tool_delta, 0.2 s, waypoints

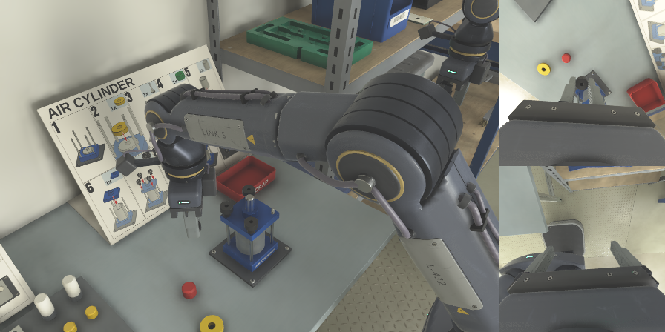R 410 443 738, 0 100 0, 67 0 74, 110. L -103 518 488, 0 100 0, -5 0 100, 23. Base. Camera 650, -1 62 78, 100 1 0

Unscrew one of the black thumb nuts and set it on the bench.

R500499501 L551482570500500580477 B500500500
